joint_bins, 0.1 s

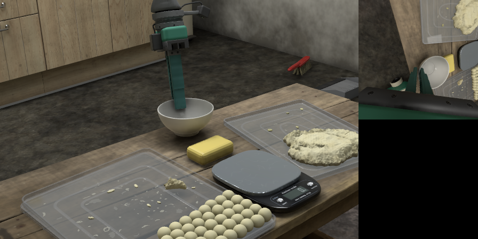R joints 49 -50 -84 82 -69 -74 -17, 200 522 57, 29 -13 -95, 86 -40 31, 9. Camera 1170 -229 567, -72 56 -41, 63 78 -5

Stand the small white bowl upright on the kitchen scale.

127 126 127 132 127 125 125 0
